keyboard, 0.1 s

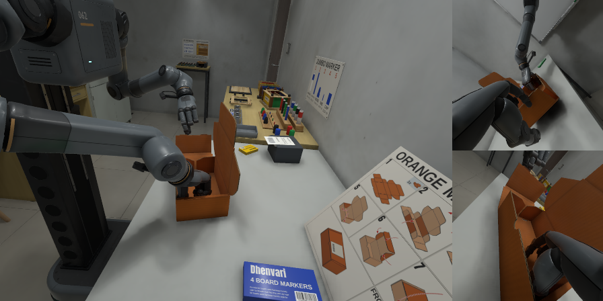R -57 429 480, 10 99 -4, 46 -1 89, 25, tips 17 17 124, 26 75 125, 6 44 75, -13 40 67. L -114 328 758, 27 92 -29, -17 34 93, 29, tips 17 -14 124, 26 -76 125, 6 -43 75, -13 -40 66. Base. Camera 1249, 4 47 88, 100 -8 0

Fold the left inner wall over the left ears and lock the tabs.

R> z5 L> d3 f5 s9 k4 e1 l1
